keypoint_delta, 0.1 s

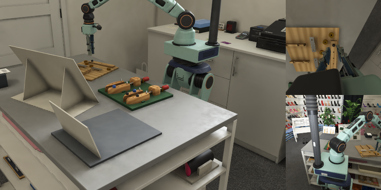R -340 546 1963, 1 100 -1, 26 1 97, 27. Base. Camera 638, 0 40 92, 100 -1 0

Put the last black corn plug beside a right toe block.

R501505500 B500500500
